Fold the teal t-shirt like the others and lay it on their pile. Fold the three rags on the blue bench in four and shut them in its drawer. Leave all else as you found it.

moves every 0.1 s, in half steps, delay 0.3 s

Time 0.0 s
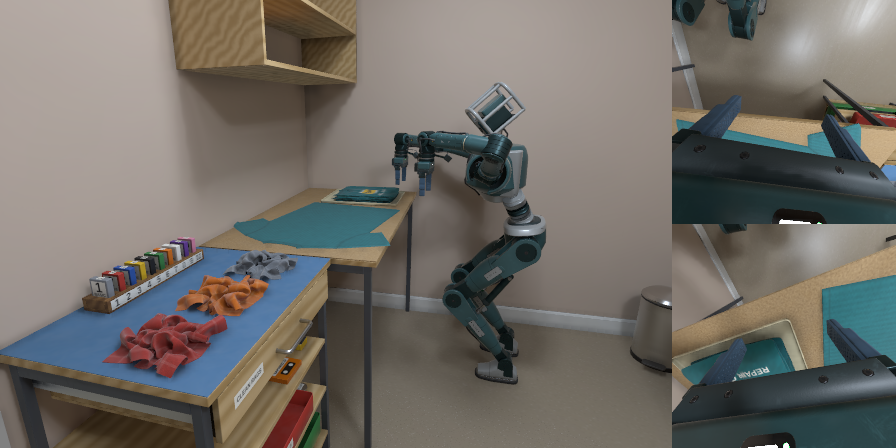C515 R584592772499600500460500408110e640548820 L591585667500600501459501409110e639535609

hold
E509499
E533495
E566491
E600486
E625482
E636481
E631481
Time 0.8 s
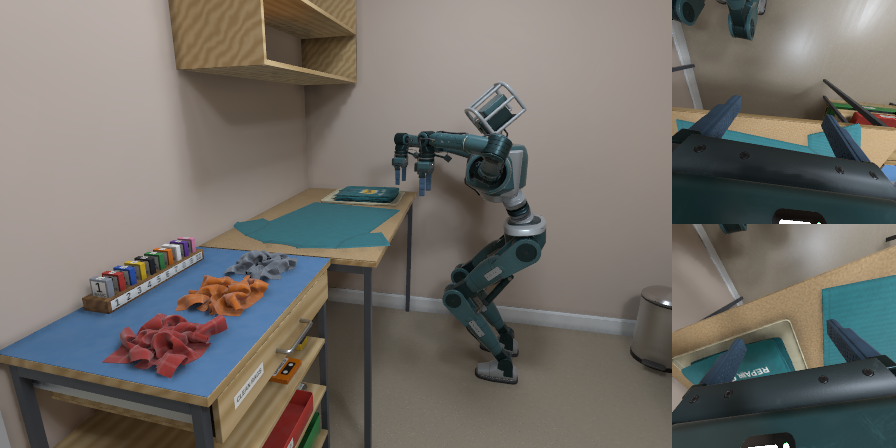C515 R584592772499600500460500408110e640548820 L591585667500600501459501409110e639535609

E610484
E577489
hold
hold
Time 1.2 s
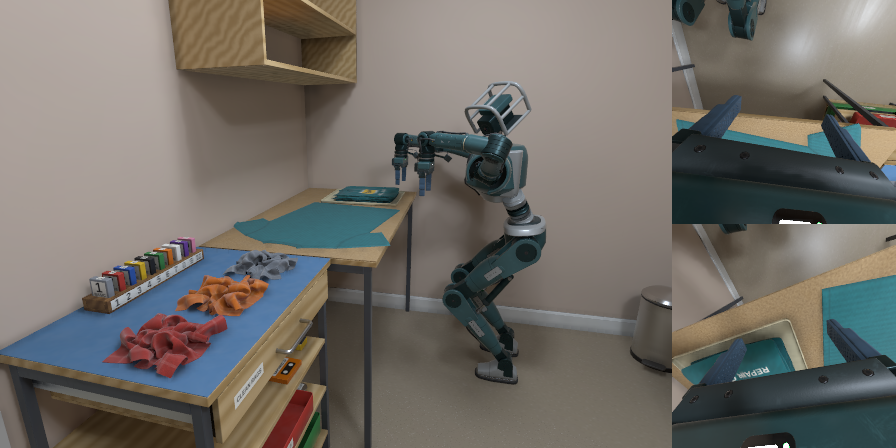C515 R584592772499600500460500408110e640548820 L591585667500600501459501409110e639535609

hold
hold
hold
hold
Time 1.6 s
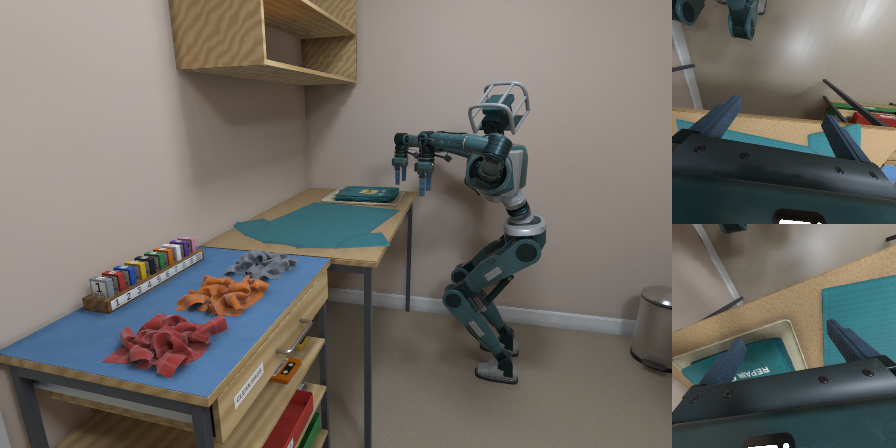C515 R584592772499600500460500408110e640548820 L591585667500600501459501409110e639535609

hold
E493501
E472503
E442506
E408509
E379512
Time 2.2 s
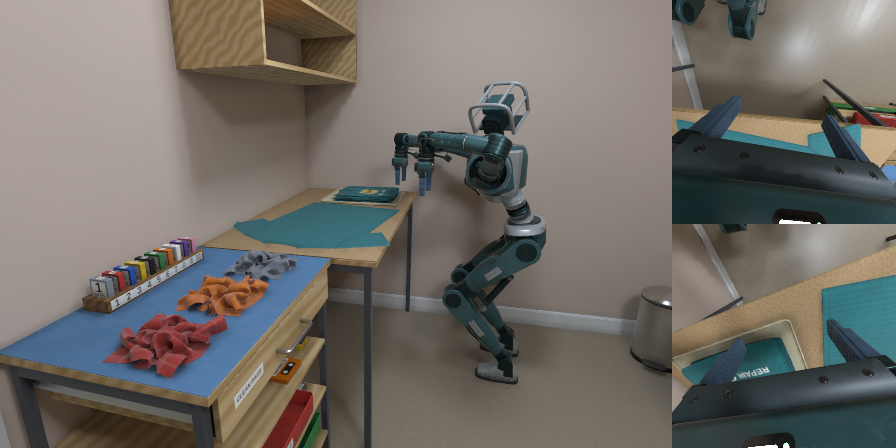C515 R584592772499600500460500408110e640548820 L591585667500600501459501409110e639535609

E358514
E349515
E352515
E367513
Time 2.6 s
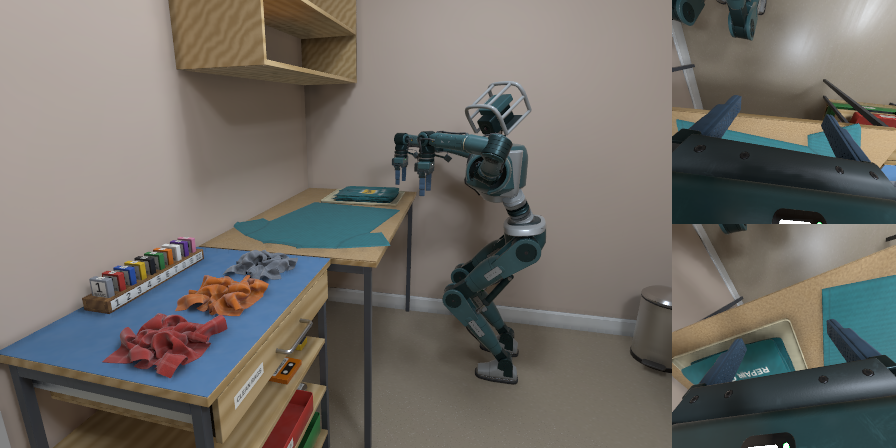C515 R584592772499600500460500408110e640548820 L591585667500600501459501409110e639535609

E393511
E427507
hold
hold
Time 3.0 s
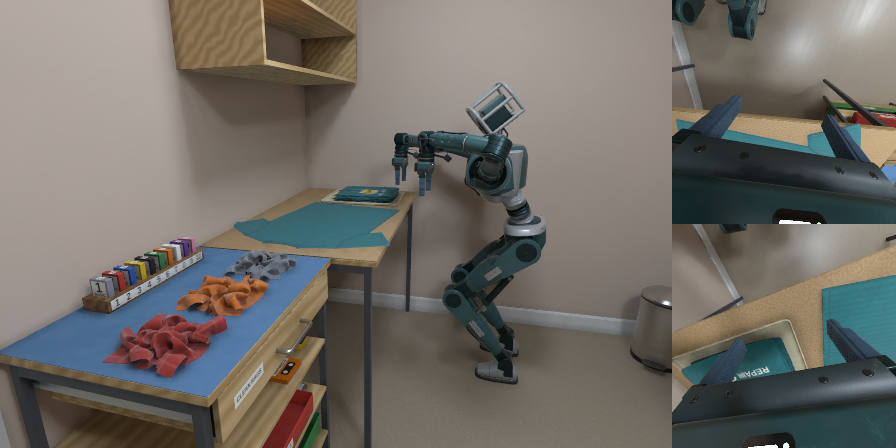C515 R584592772499600500460500408110e640548820 L591585667500600501459501409110e639535609

hold
hold
hold
hold
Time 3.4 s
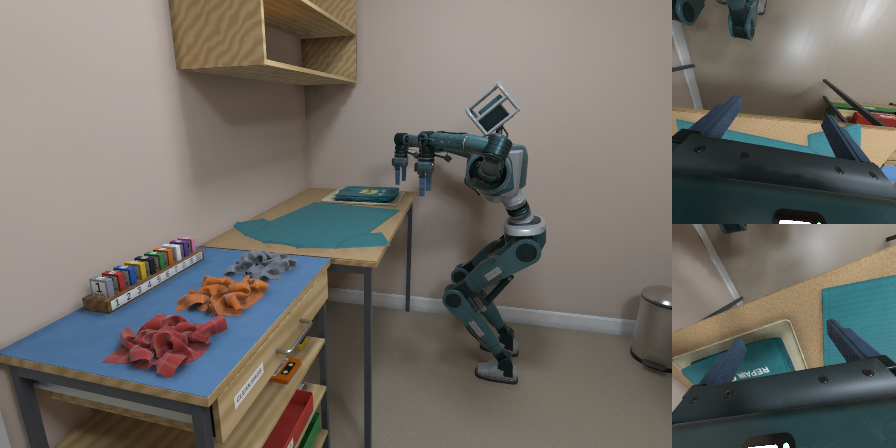C515 R584592772499600500460500408110e640548820 L591585667500600501459501409110e639535609

hold
B500501500
B500504501
B501508502
B501512503
B502516504
B502520504
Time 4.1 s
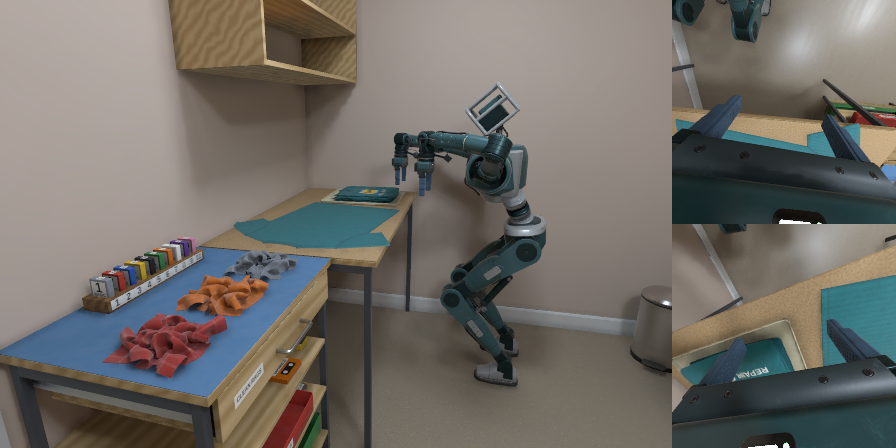C515 R583592771499600500460500408110e640548820 L590585666500600501459501409110e639535609

B502524505
B503527506
B503530507
B503532507
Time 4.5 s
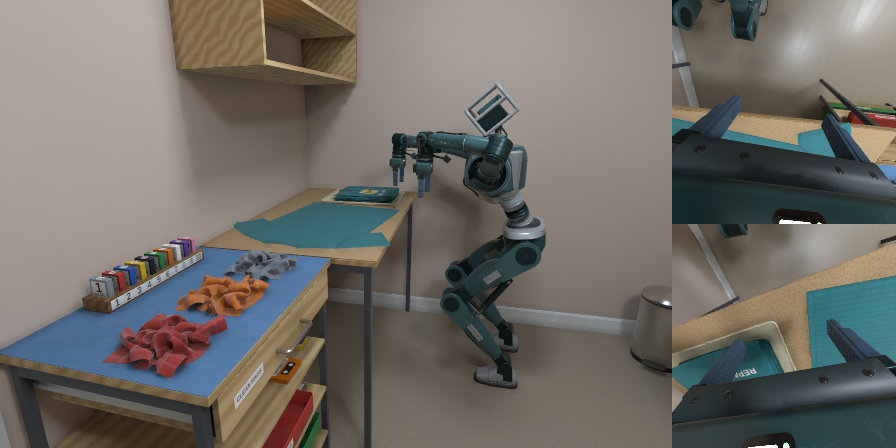C515 R580592765499600500461500408110e636548814 L588585660500600501460501408110e637535603

B503534508
B504536509
B504538509
B504539509
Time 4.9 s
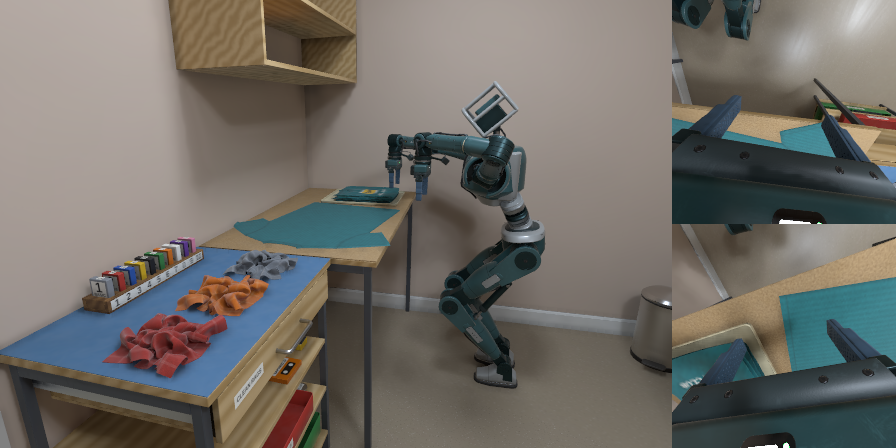C515 R572592750499600500463500407110e628548802 L582585645500600501462501407110e633535591

B503540509
B503540509
B504539509
B504538508
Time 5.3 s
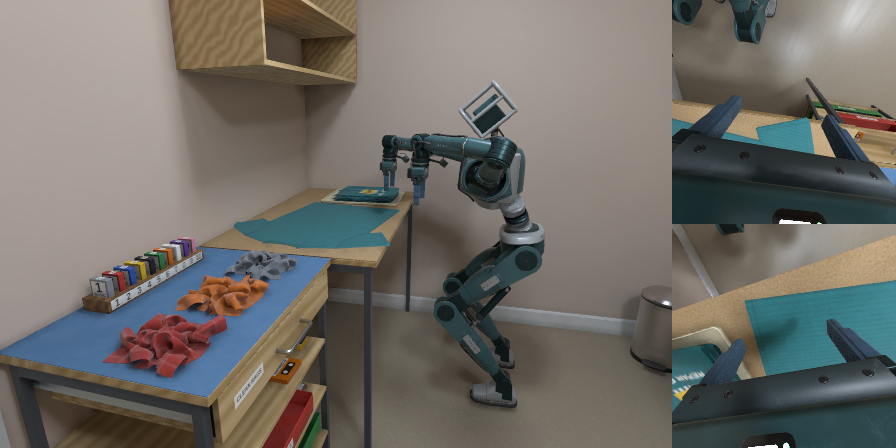C515 R563592732499600500465500406110e618548786 L577585628500600501465501406110e629535575

B504536508
B503535508
B503533508
B503531507
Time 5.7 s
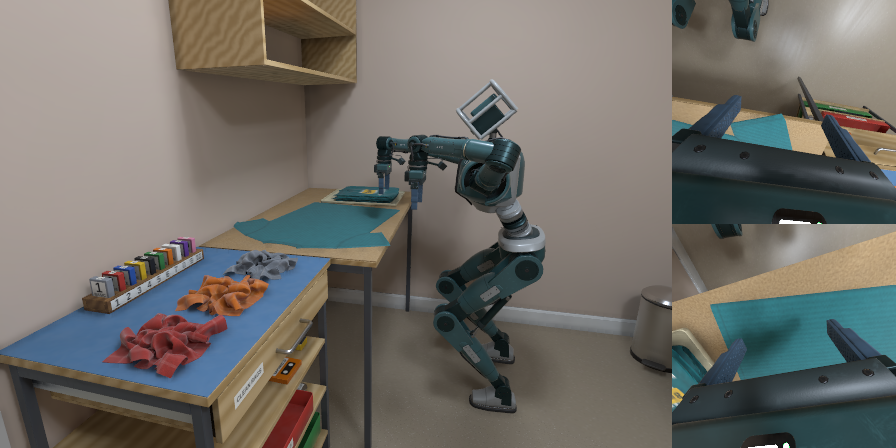C515 R556592717499600500468500405110e608548770 L572585613500600501467501406110e625535559

B503527506
B502524505
B502521505
B501517504
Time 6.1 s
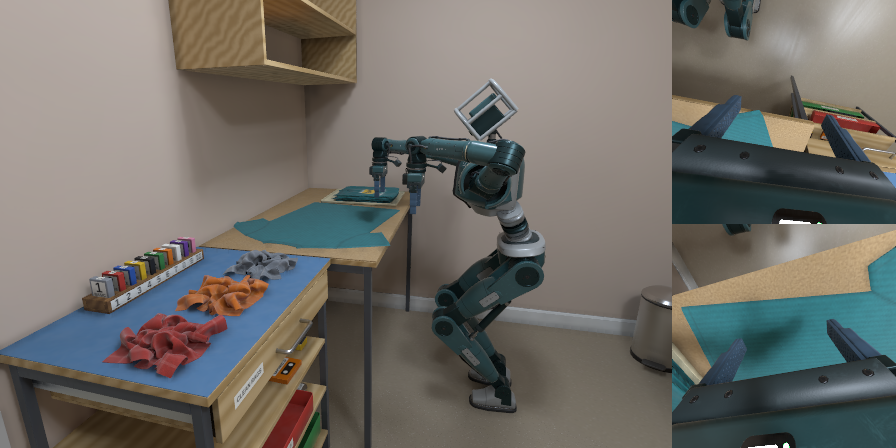C515 R549592701499600500470500405110e600548755 L567585597500600501469501405110e622535545

B501513503
B501509502
B501505501
hold
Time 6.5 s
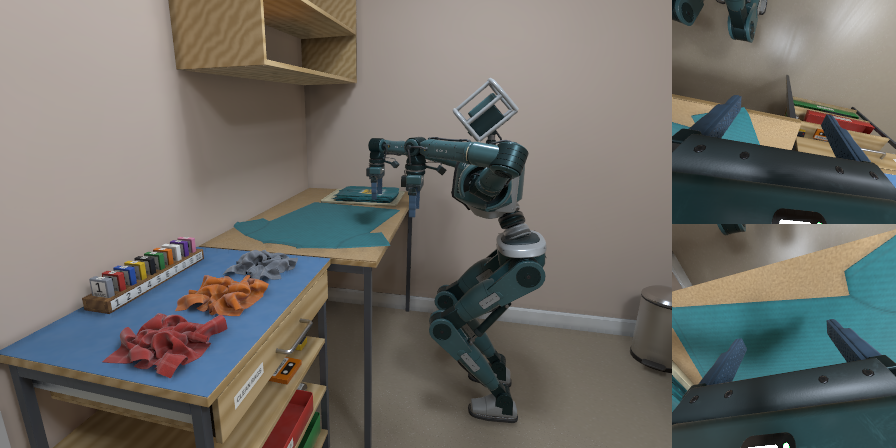C515 R545592690499600500471500404110e596548746 L564585587500600501470501404110e620535536

hold
hold
hold
R502502508500506500500 L497504505500506500500
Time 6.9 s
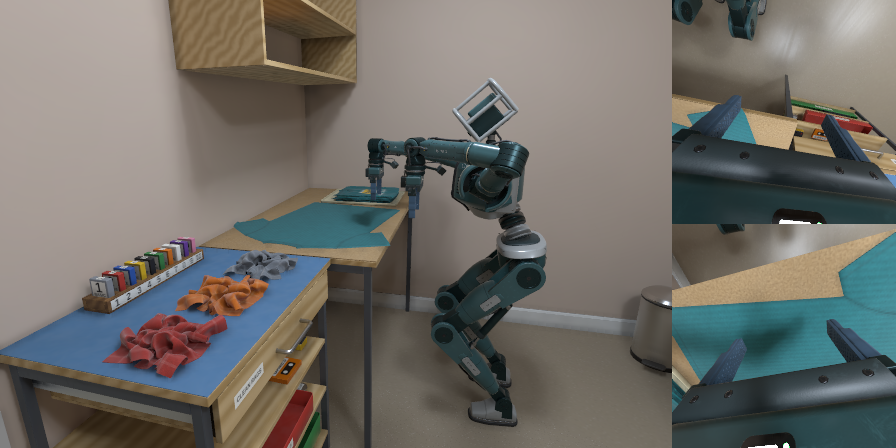C515 R544592688499600500471500404110e594548743 L564585585500600501471501404110e619535534

R507506515500512500494 L493508511500512500494
R509510524500520500500 L488512516500520500500
R513514529500526500494 L485516519500526500492
R515516537500530500500 L484520524500532500500
R517516541500534500495 L481520527500534500495
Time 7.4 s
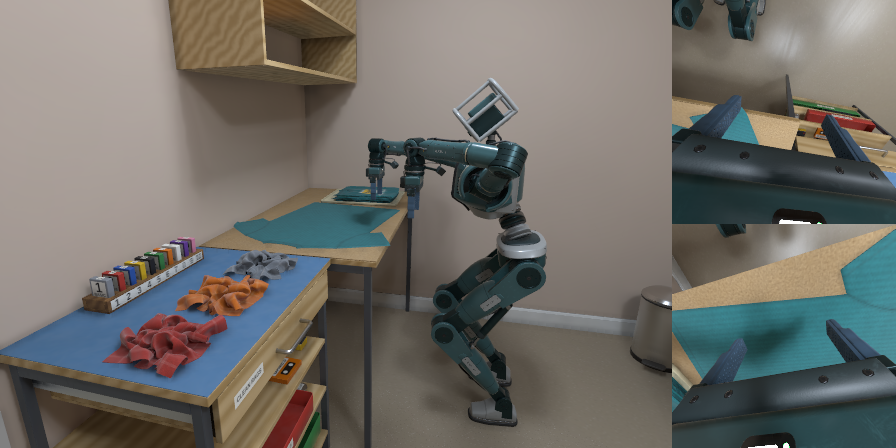C515 R545592690499600500467500405104e595549745 L563586586500600501467501406107e618536534

R517516543500536500500 L481520527500536500500
R517518543499536498495 L482522529500536500494
R517518541499534498500 L482522529500534500500
R517516541500534500495 L479522527500534500495
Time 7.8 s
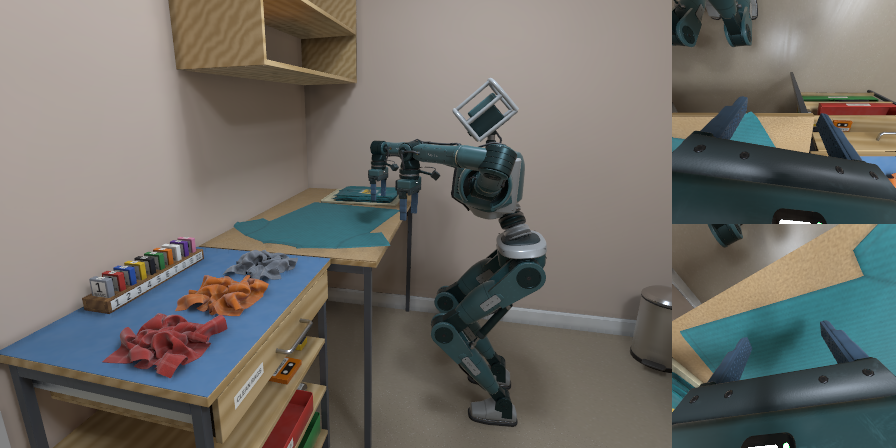C515 R548595697499600500448499415093e598550752 L560590591500600501447501415094e611537535

R517516543502536499500 L481522527500536500500
R519516542502536499494 L482522529500536500495
R519518540500534500500 L482522529502534499500
R517518541500534500495 L481520527502534499495
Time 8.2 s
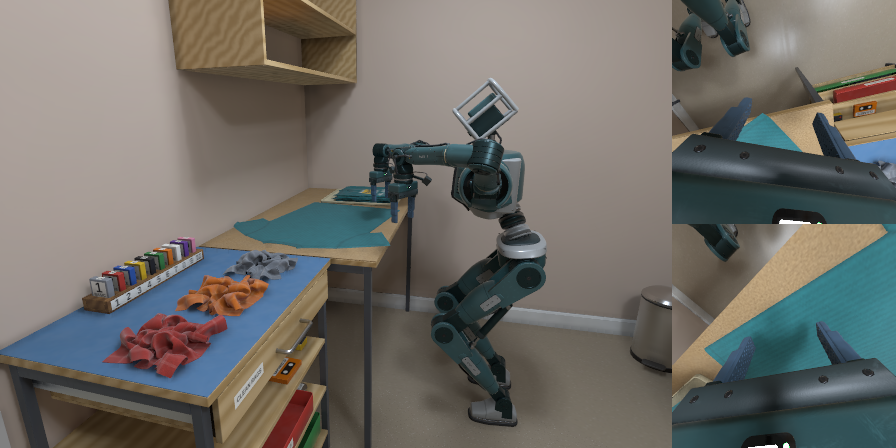C515 R551599706499600500428499431083e603552760 L556594597500600500427500431083e604533539

R517516543500534500500 L481520527500536500500
R517516543500536500495 L481522527500536500494
R517518543499536498500 L482522529501534502500
R517518541499534498495 L482522529502534501495
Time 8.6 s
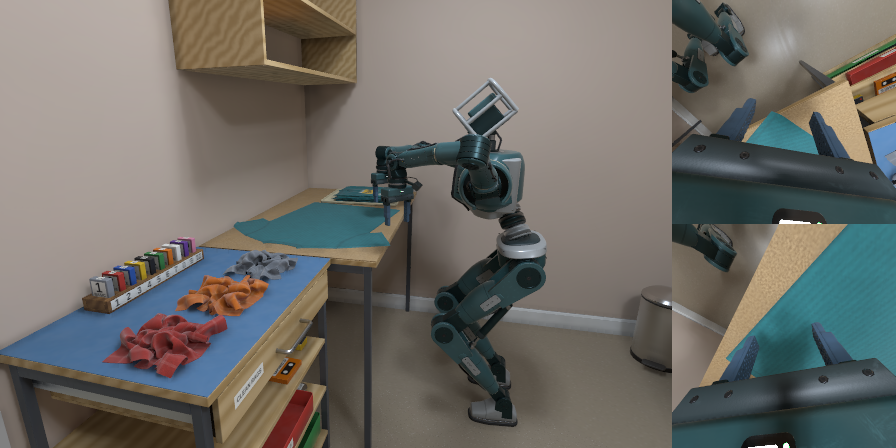C515 R555603715499600500412500452072e609553767 L552599602501600500412501452073e597530544

R517516541500534500500e530498524 L481522527502536499500
R517516543500536500495e533502526 L481522527500536500495
R517516543502536499500e530506522 L481522527500534500500
R519518542500534500494e532510524 L482522529500534500495
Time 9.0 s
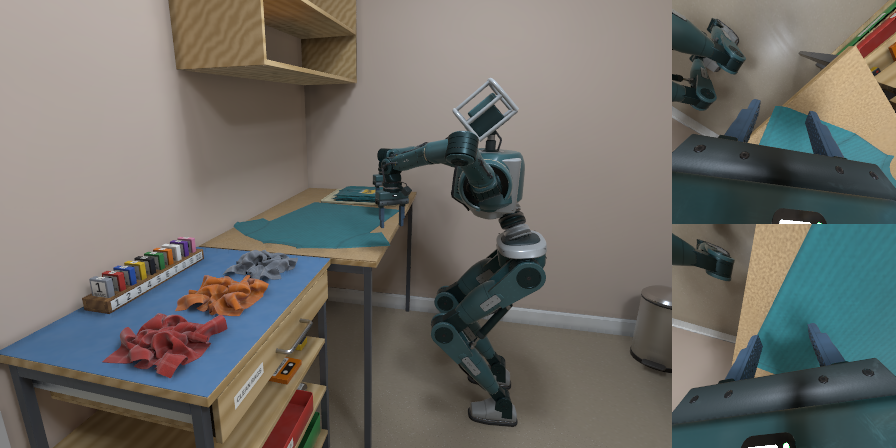C515 R559606724500600500403500476062e615555773 L548603608500600500403500476062e590528550

R517516541500534500500e532506522 L482522529500534500500
R517516543500536500495 L482520529500536500495
R517518543502536499500 L481522527502536499500
R517516543502534499496 L480522525502534499495
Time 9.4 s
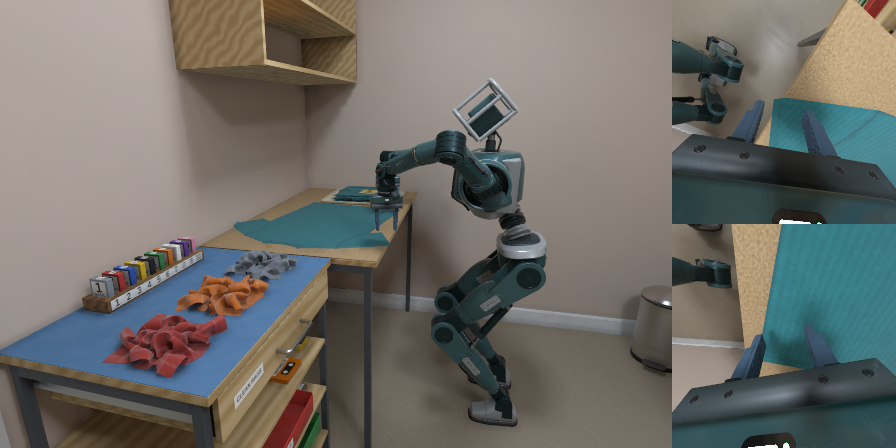C515 R562609732500600500400500499053e622556778 L544608613501600500400501499053e583528556

R515516537500532500500 L482520524501532502500
R514514533500528500500 L484518524501528502500
R513512528500522500500 L489512518500522500500
R508508520500516500500 L491510513500516500500
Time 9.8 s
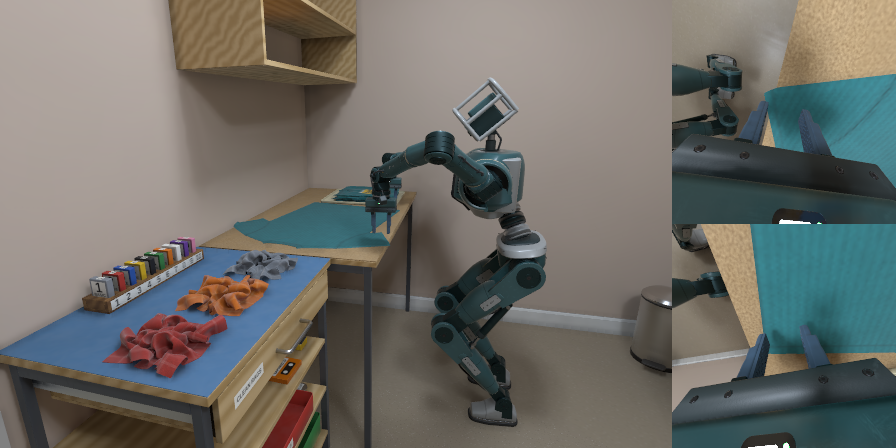C515 R565613740500600500403500524043e629558782 L540612619501600500403501525043e577529562

hold
R501500504500502500497
hold
hold
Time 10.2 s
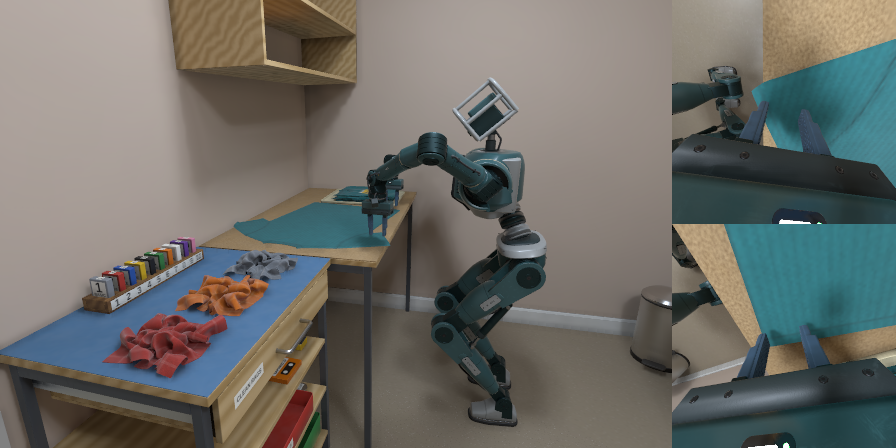C515 R568616747500600500409500542042e634559785 L537615623500600499409501542042e573530566

hold
R499500498
hold
hold
hold
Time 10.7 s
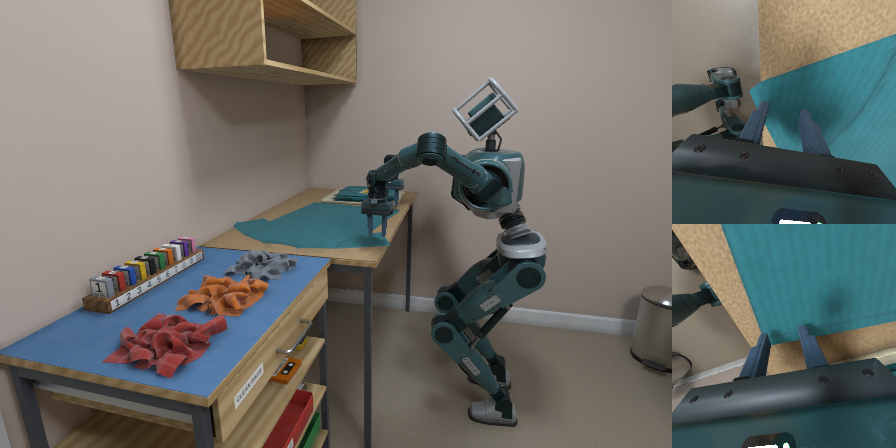C515 R568616748500600500410500544039e634559785 L537616624500600500410500544042e573530566

R501510502 L494510495
R501520504 L491520490
R503526503 L488526487
R503524503 L488522489
R501516502 L494514494
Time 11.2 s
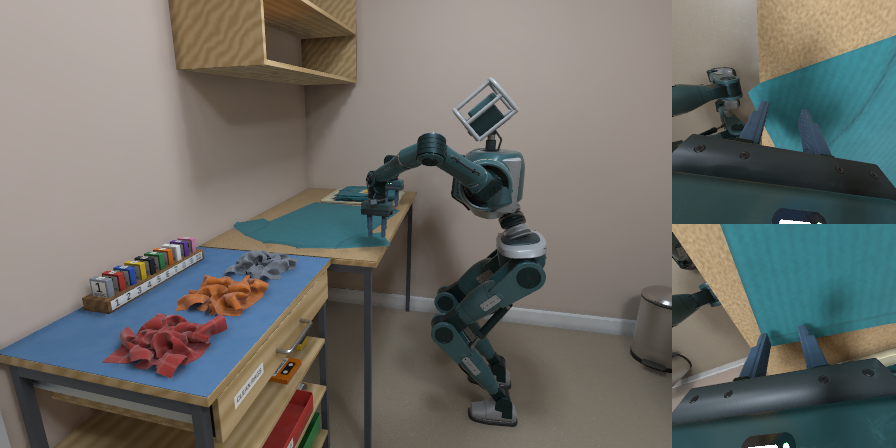C515 R568617748500600500410500544039e634560785 L536617623500600500410500544042e573530566

hold
hold
hold
R500500500 L500500500
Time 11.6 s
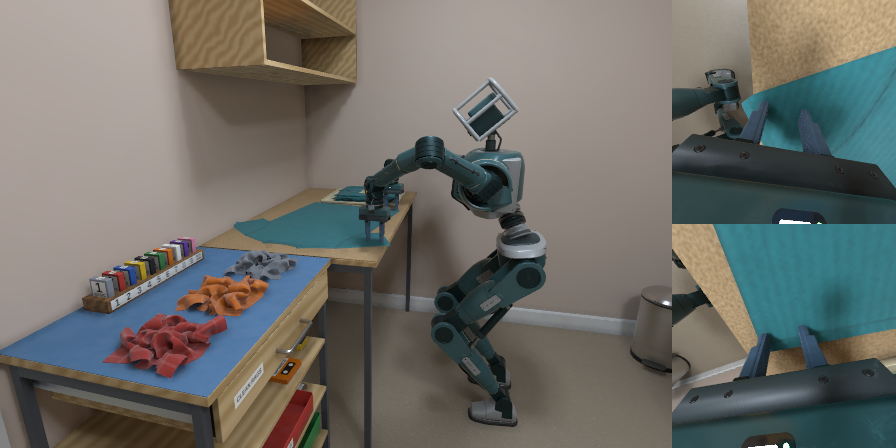C515 R569621748500600500410500544039e634562785 L534621621500600499410500544042e571533566

R500504500 L500504500
R500506500 L500506500
R500508500 L500508500
R500506500 L500506500
R500506500 L500506500
R500506500 L500504500
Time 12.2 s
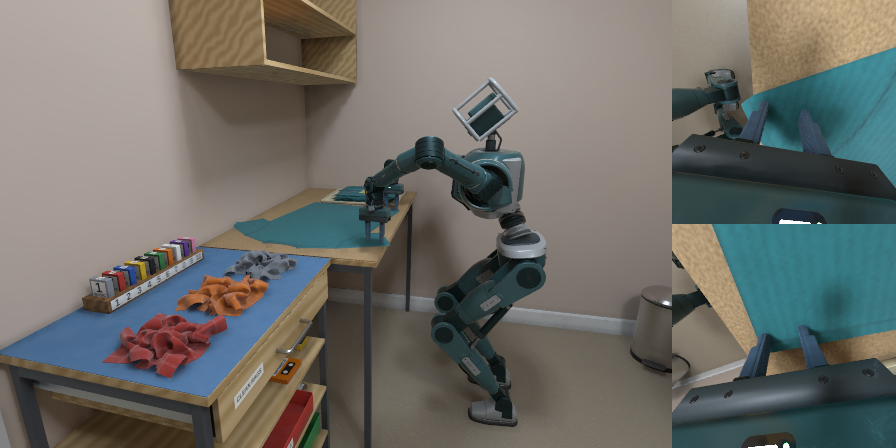C515 R569622748500600500410500544039e634562785 L534622621500600500410500544042e571533566

hold
L498502501502500499497
L498502501502500499508
hold
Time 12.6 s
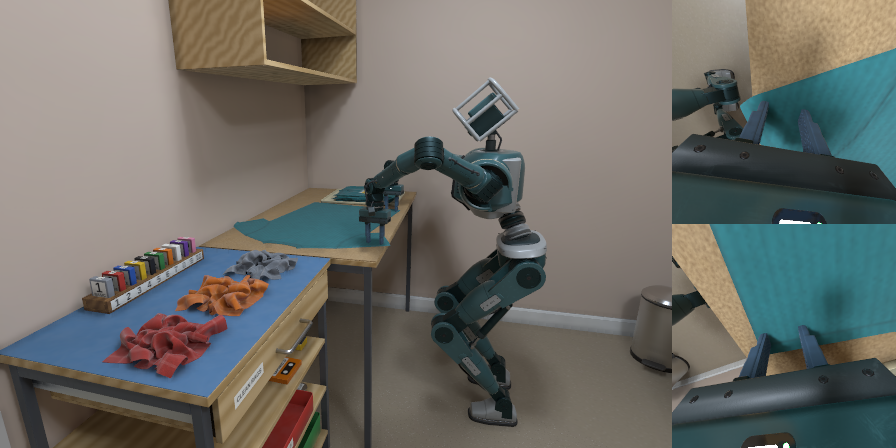C515 R569623748500600500410500544039e634562785 L534623621500600499410500544042e571533566

L500500500
hold
hold
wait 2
L500502500
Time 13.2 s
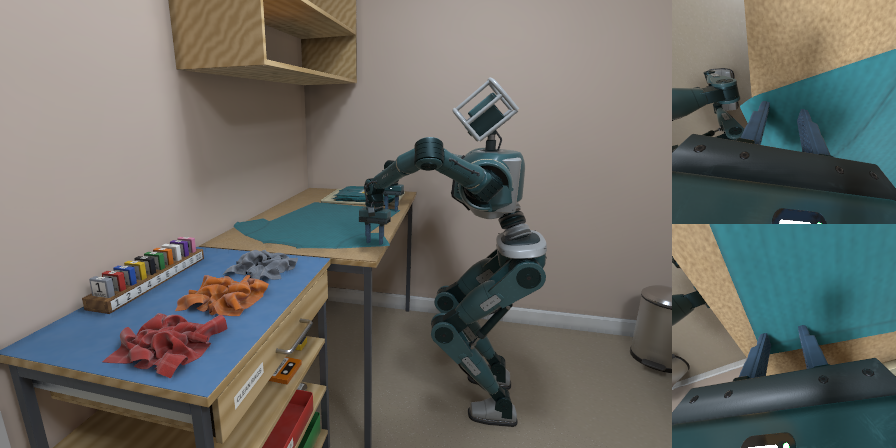C515 R569623748499600500410499544039e634562785 L534623621500600500410500544040e571534566

R502506499 L500504500
L500506500
L500508500
L500508500
R500508500
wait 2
R500508500499500498496 L500506500499500498495
hold
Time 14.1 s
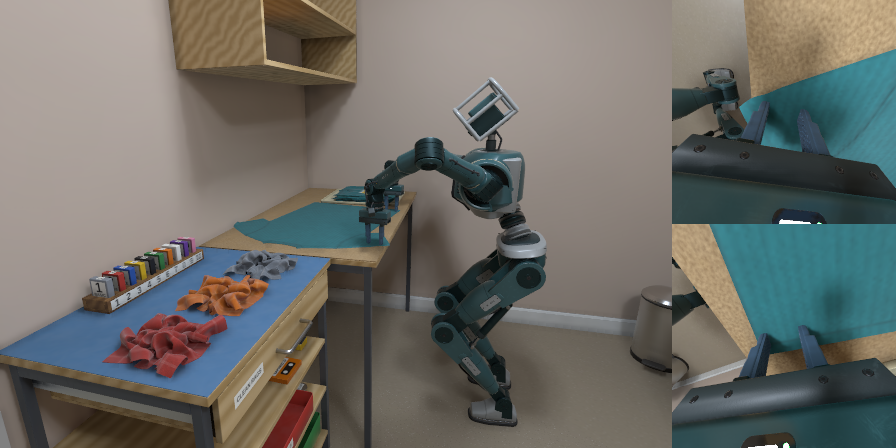C515 R569623748499600500410499544039e634562785 L534623621500600500410499544040e571534566

R502506499
hold
R502506499499500498494 L502508499498500499495
hold
R502508499 L502506499
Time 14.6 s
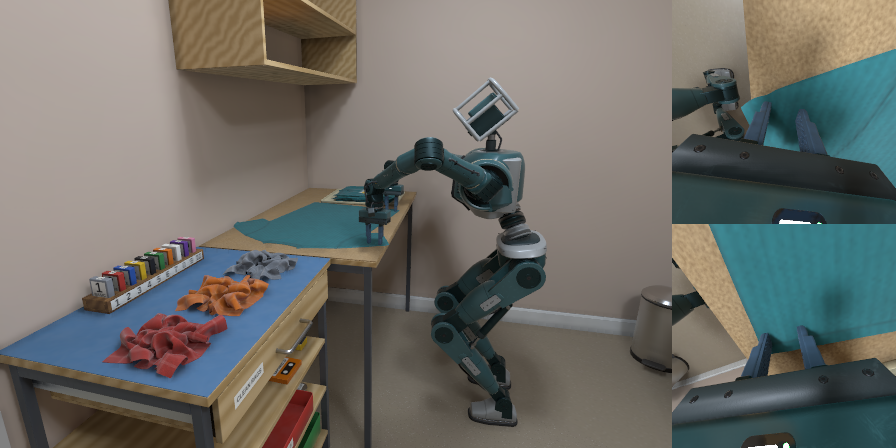C515 R568623749499600500410499544036e634562785 L534623621500600500410500544035e571534566

hold
R502508499499500498495 L502508499500500500494
R502506499
hold
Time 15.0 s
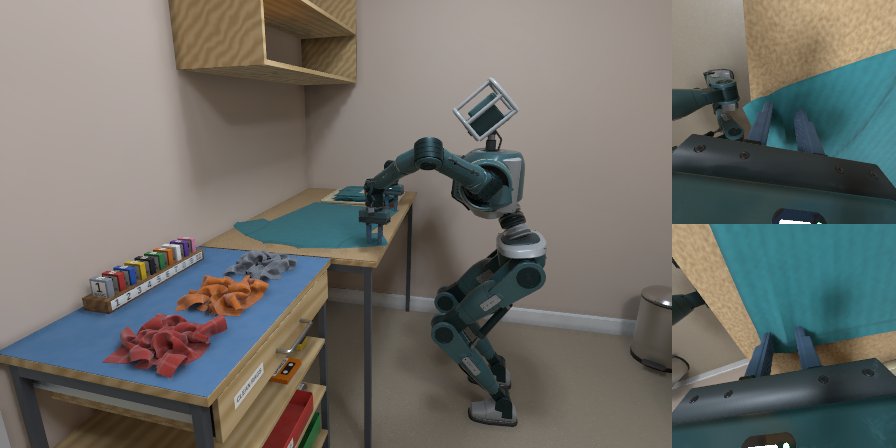C515 R568623749499600500410499544030e634562785 L534623621500600500410500544030e571533566

R502508499
R502508499499500498494 L501506498499500498495
hold
R502506499
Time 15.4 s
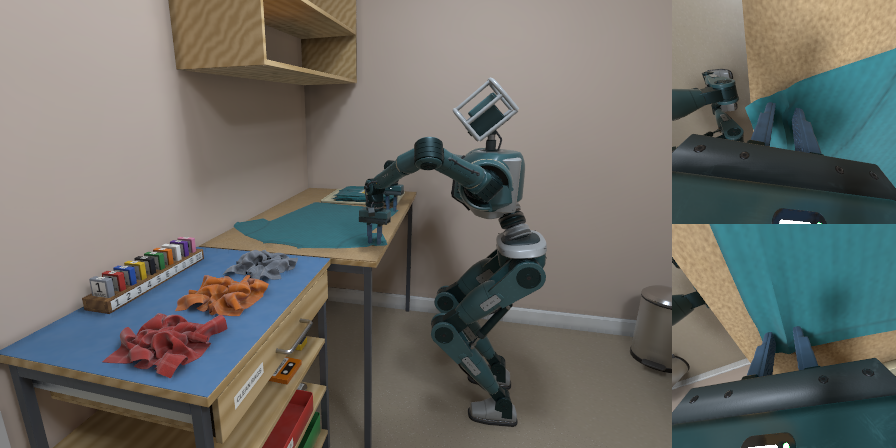C515 R568623748499600500410499544026e634562785 L534623621499600500410499544025e571533566

L502508499499500498500
R502508499499500498495 L502508499499500498494
hold
L501506498
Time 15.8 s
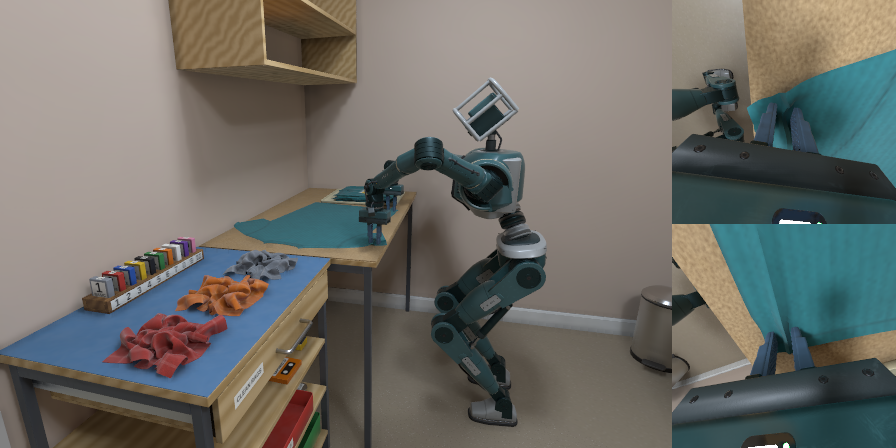C515 R568623748499600500410500544020e634562785 L534623621499600500410499544021e571533566

hold
R502506499500500500494 L501508498499500498495
hold
hold
hold
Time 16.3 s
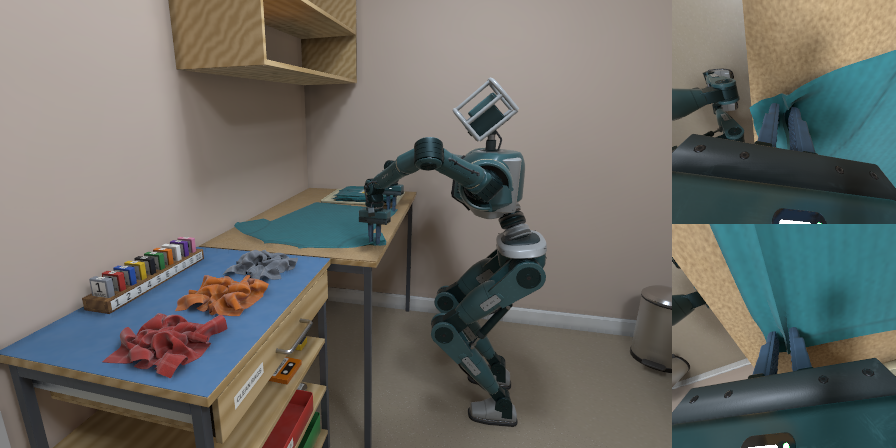C515 R568623748500600500410500544016e634562785 L534623621499600500410499544015e571534566

R502508499499500498497 L502508499499500498497
L502508499499500498504
hold
L501506498
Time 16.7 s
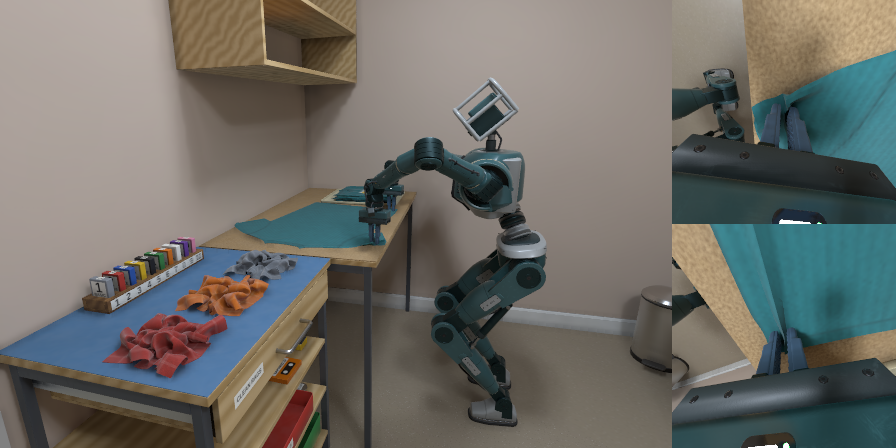C515 R569623748499600500410499544007e634562785 L534623621500600500410500544007e571534566

R500508500499500498495 L501508498500500500490
hold
R502506499
L502506499
R502508499
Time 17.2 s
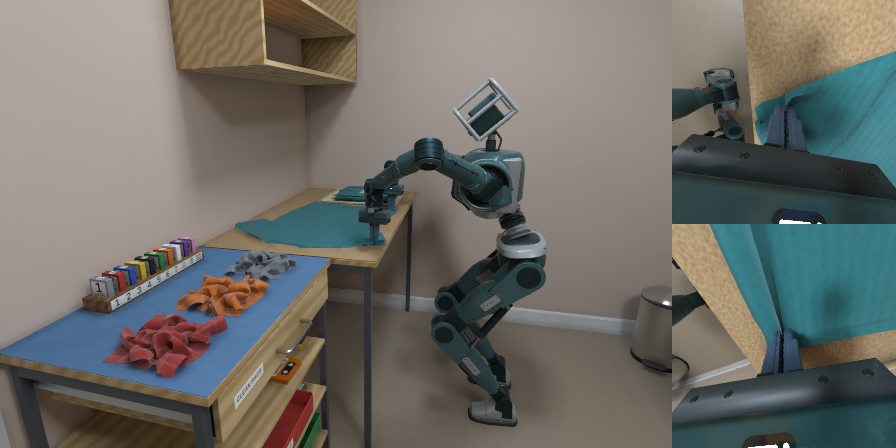C515 R568623748499600500410499544003e634562785 L534623621500600501410499544002e571534566

hold
L502508499
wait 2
R504502499 L507500496
R508494500501498498500 L515494493497498497500
R514488498 L523488493
R516484497499498498500 L531484493498498499500
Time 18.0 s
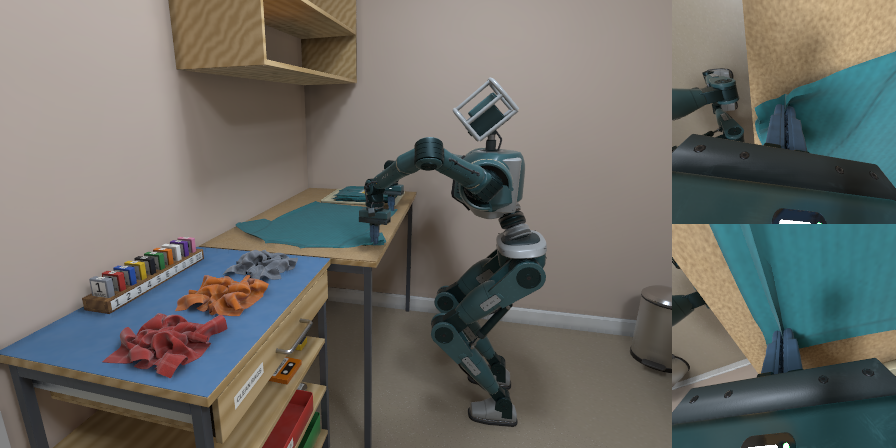C515 R568623748499600500410499544002e634562785 L534623621499600500410499544002e571534566

R518490497499496498500 L536488489499496496500
R520496496500494500500 L542494487498494494500
R523500493500494500500 L545498489498494492500
R524500495500494500500 L547498488496494493500
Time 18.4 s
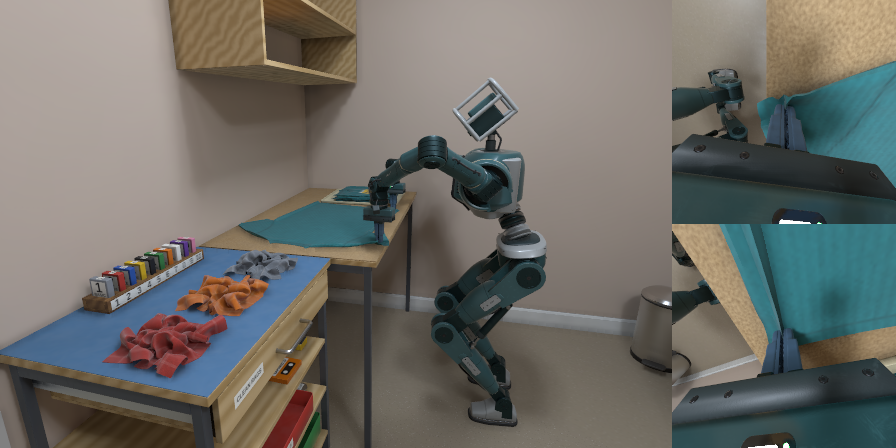C515 R571621748501600500410501543002e635562786 L538621620500600499410501543002e573532564

R524500495500494500500 L547500488496494493500
R524500495500494500500 L547500488498494494500
R525500494500496500500 L548500487498496494500
R527500494500496500500 L550500487496496493500
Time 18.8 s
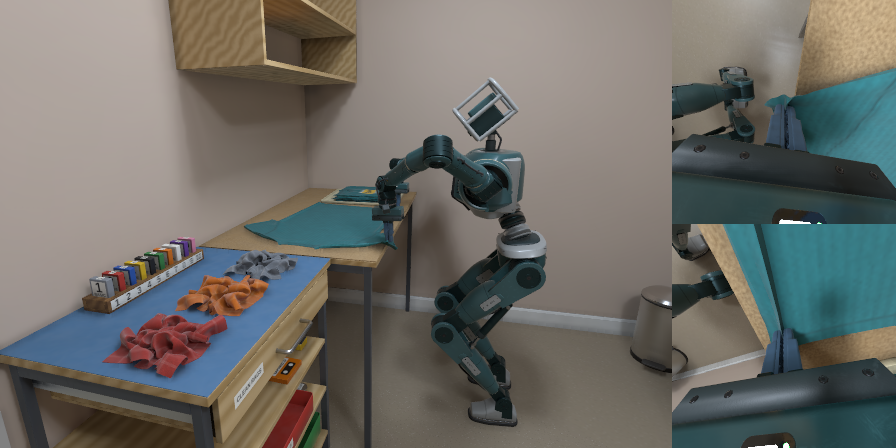C515 R576620747501600500408501539002e638562787 L549620617506600497408506539002e576531560

R527500492500494500500 L553500488496494493500
R527500492499494498500 L553500488498494492500
R529500491499494498500 L555498488498494492500
R529500493500494500500 L555500488498494492500
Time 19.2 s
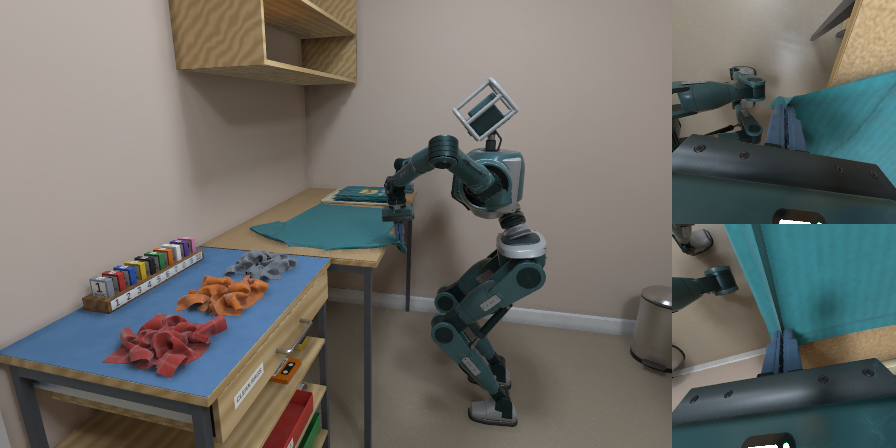C515 R581620746500600500407500536002e642562788 L559620615510599496407511535002e580531557

R527500494500494500500 L553500488496494495500
R525500492500496500500 L549500489496496495500
R519500494 L539500490
R515500495500498500500 L527500494499498496500
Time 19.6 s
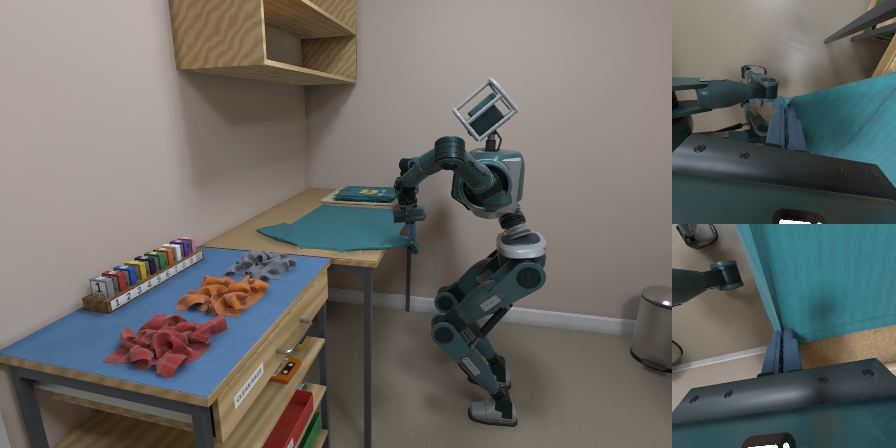C515 R587620744501600500405500532002e646562789 L571620613515599495406515531002e583532553

L514500498
hold
hold
hold
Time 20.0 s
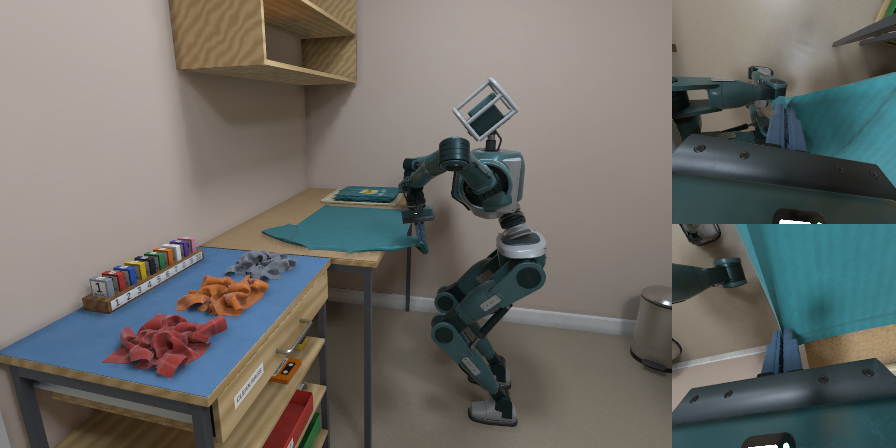C515 R591620743501600500405501530002e649563790 L578620611517598494406518529002e586532550

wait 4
L502500499
hold
R500498500 L498494501
R498494501 L494484502501500502500
R494488502 L488468502
R492482502 L480456504501500504500
R489478503 L473446508502498506500
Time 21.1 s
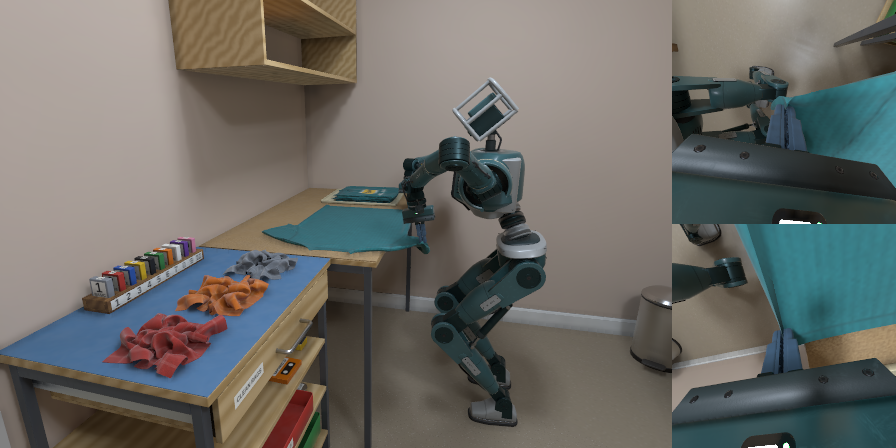C515 R591620743501600500405501530002e649563790 L578620612517598494406518529002e586532550

R487478504 L470442511502500506500
R485478505 L466442510502500506500
R485478505 L462446512502500506500
R483480505 L458450513502500508500
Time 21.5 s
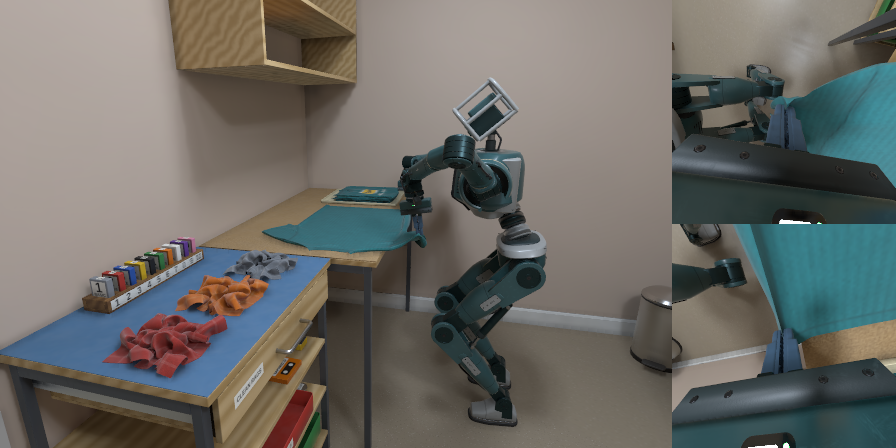C515 R590617743501600500405501530002e648562790 L574611613514599496405515529002e589530549

R481484506 L457454515502500506500
R479486506 L455460516502498506500
R479486506e486484494 L450464515502500506500
R477486507e486484494 L446464516502500506500
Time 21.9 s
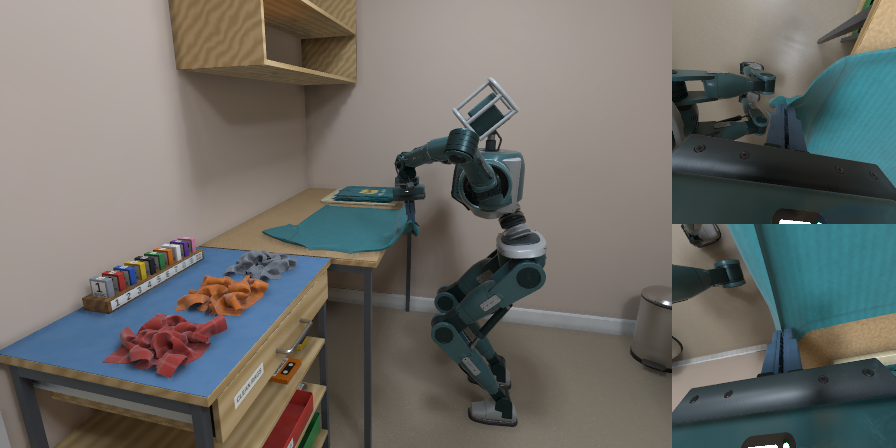C515 R587612744501600500405501530002e646560789 L567600615511599497405511529002e591526551

R475486508e484492495 L443466519502500506500
R474490510 L441468520
R472490511 L437472519502500506500
R471492509 L437476519502500506500
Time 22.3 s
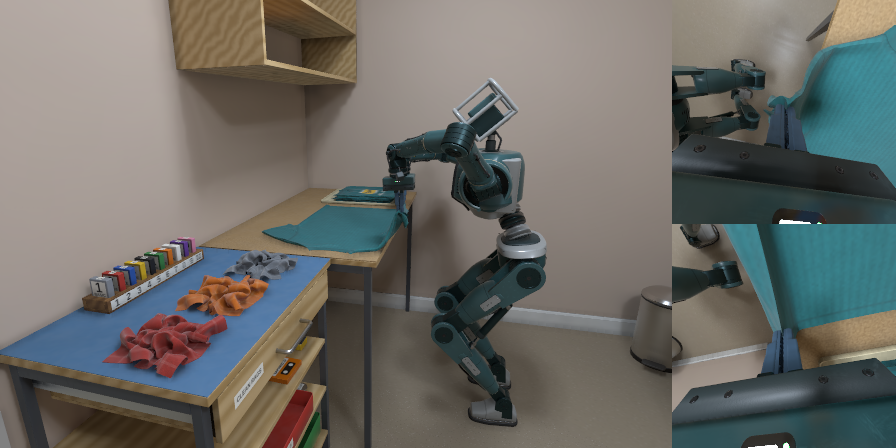C515 R582609746501600500405501530002e643558788 L556591618506600499405506529002e589522555

R473492508 L439480519502500506500
R478496509 L449486518501500504500e477504526
R481496508 L460490514501500504500e475516514
R489498503 L475494508e481516506
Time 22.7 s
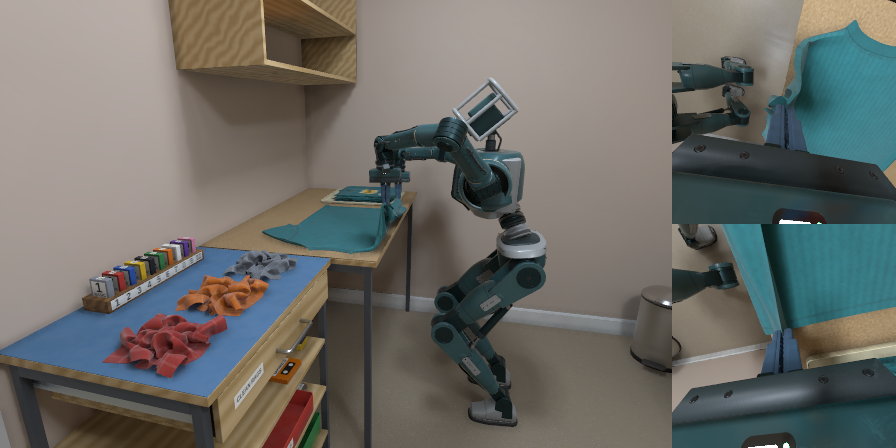C515 R576607748501600500405501530002e639557787 L543584622503600499404503529002e585519562

L488498502
R498500501
R500500500 L500500500
R500500500
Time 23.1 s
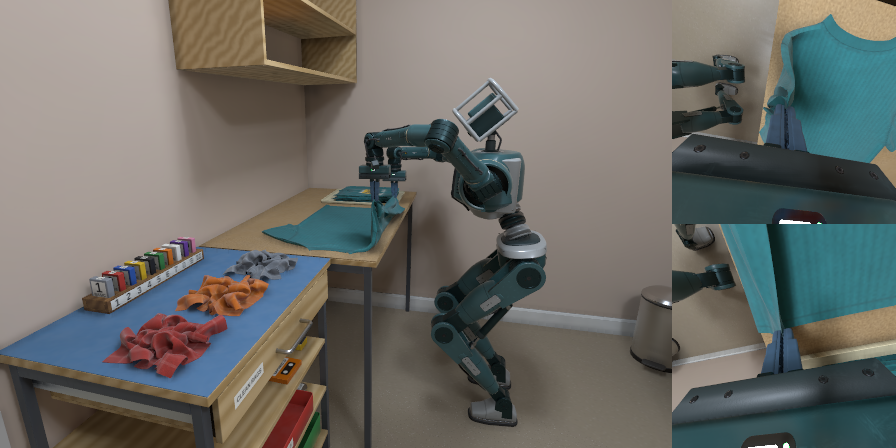C515 R572606749501600500405501530002e637557786 L535582625501600500404501529002e580521566

hold
hold
hold
hold
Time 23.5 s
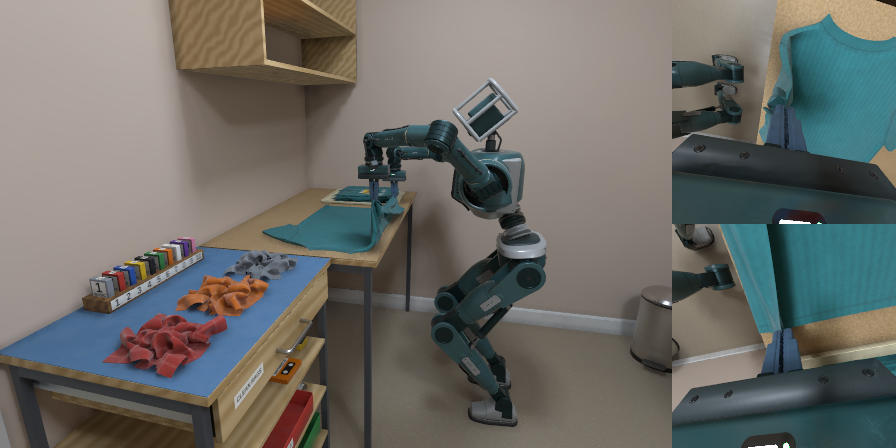C515 R572606749501600500405501530002e637557786 L534582625500600500404500529002e580521566

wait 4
R502500499
R504500499 L504500499 B501500500
R506500498 L506500498 B503500500
R508500498 L508500498 B505500500
R510500497 L511500497 B506500500
R513500496 L515500493 B507500500
R517500495 L517500493 B508500500
